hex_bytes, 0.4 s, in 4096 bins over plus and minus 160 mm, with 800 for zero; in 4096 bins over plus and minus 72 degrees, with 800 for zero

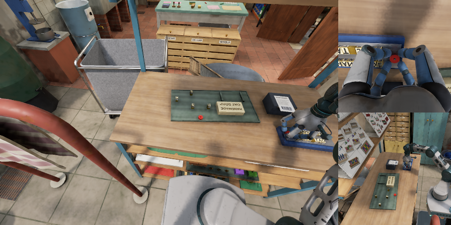R 596 597 338, -1 100 0, -62 -1 78, 30, tips 0 -24 158, 25 0 158, 0 24 157, -24 0 158. Base. Camera 651, 0 79 61, 100 0 0

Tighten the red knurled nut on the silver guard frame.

800800800800800800E868008797E97648007E78007827DD8948007E8800800800
